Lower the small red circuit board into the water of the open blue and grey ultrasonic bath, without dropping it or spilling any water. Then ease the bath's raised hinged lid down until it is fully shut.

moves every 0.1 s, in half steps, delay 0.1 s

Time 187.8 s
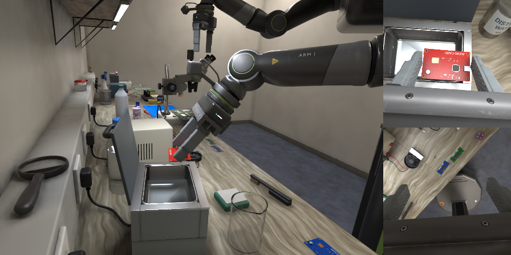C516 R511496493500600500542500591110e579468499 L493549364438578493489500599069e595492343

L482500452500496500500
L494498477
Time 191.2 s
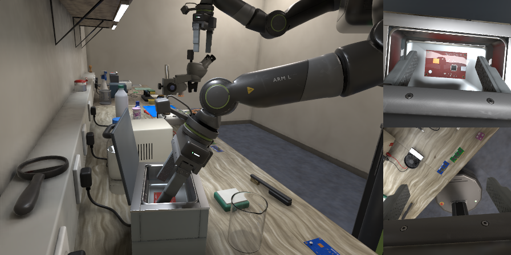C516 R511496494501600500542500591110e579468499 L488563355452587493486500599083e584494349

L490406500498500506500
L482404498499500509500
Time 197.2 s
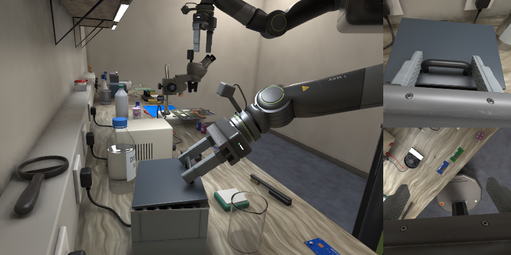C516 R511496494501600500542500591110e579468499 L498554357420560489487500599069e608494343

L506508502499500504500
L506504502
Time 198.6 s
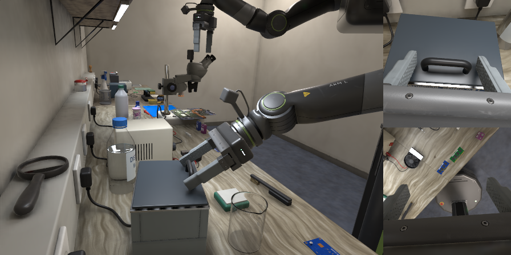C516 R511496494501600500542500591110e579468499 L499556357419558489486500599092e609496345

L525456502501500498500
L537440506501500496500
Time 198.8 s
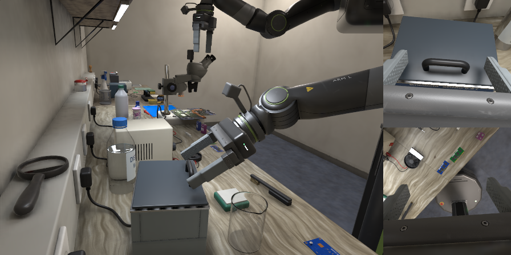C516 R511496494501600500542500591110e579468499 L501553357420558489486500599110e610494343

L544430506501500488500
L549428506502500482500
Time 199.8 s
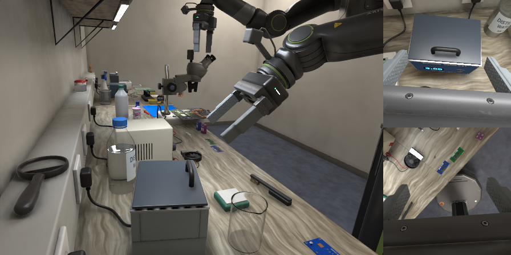C516 R511496494500600500542500591110e579468499 L514533359430570490486500599110e610472325

L502498501
hold
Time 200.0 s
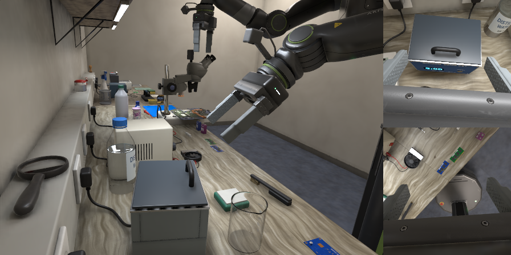C516 R511496494500600500542500591110e579468499 L514533359430570490486500599110e610472325

L502498501
L502498501
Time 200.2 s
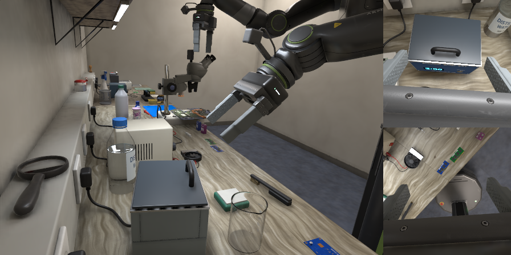C516 R511496494501600500542500591110e579468499 L513533359430570490486500599110e610472325

hold
hold
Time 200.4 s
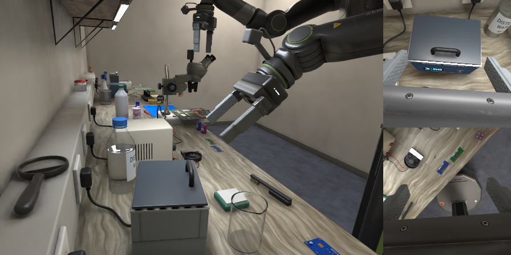C516 R511496494501600500542500591110e579468499 L513533359429570490486500599110e610472325

hold
hold
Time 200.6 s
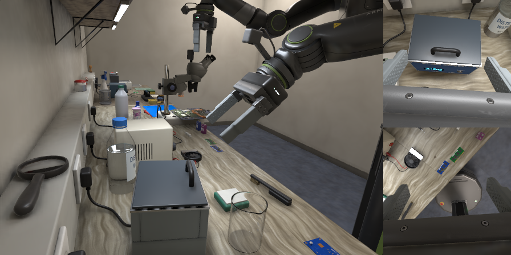C516 R511496494501600500542500591110e579468499 L513533359429570490486500599110e610472325

hold
hold
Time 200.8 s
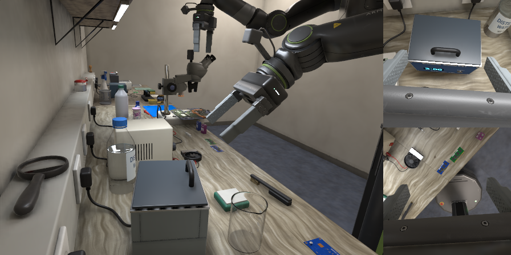C516 R511496494501600500542500591110e579468499 L513533359429570490486500599110e610472325

hold
hold
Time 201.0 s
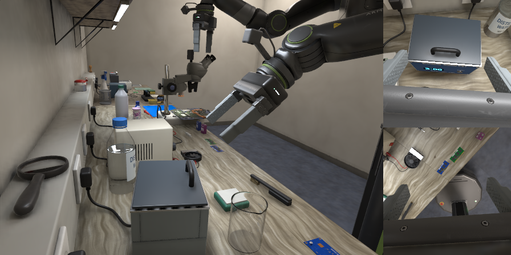C516 R511496494501600500542500591110e579468499 L513533359429570490486500599110e610472325

hold
hold
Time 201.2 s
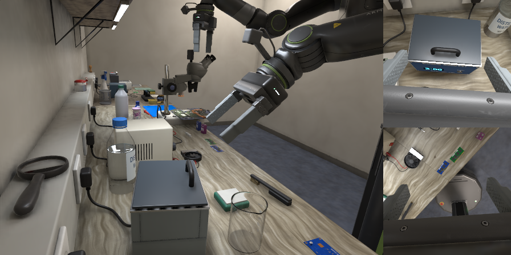C516 R511496494501600500542500591110e579468499 L513533359429570490486500599110e610472325

hold
hold
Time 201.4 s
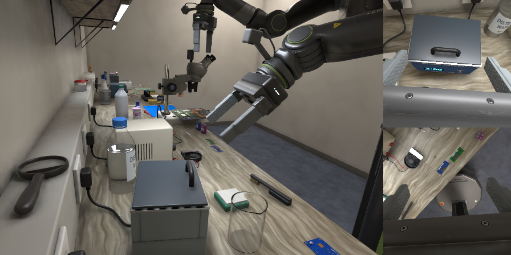C516 R511496494501600500542500591110e579468499 L513533359429570490486500599110e610472325

hold
hold
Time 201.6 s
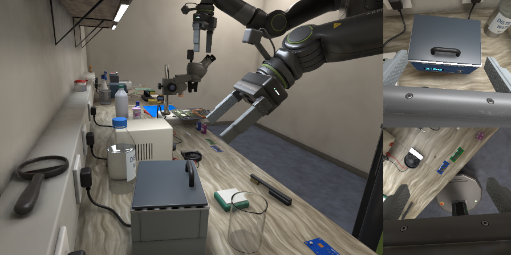C516 R511496494501600500542500591110e579468499 L513533359429570490486500599110e610472325

done
